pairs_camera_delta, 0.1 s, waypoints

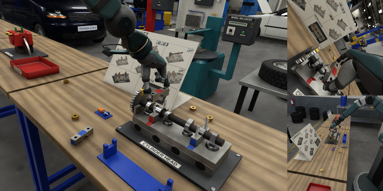R 45 -11 621, 17 96 23, 66 -29 69, 49, tips 15 3 125, 15 90 125, 6 45 63. Base. Camera 1279, 7 -89 -45

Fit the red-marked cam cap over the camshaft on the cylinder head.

position x=+6 y=+8 z=+10 rotation rx=+0.0 ry=+0.2 rz=-0.4 grip=-15 thumb thumb_x=+0 thumb_y=+19 thumb_z=+0 index index_x=+2 index_y=-18 index_z=+0 middle middle_x=+0 middle_y=+0 middle_z=+1
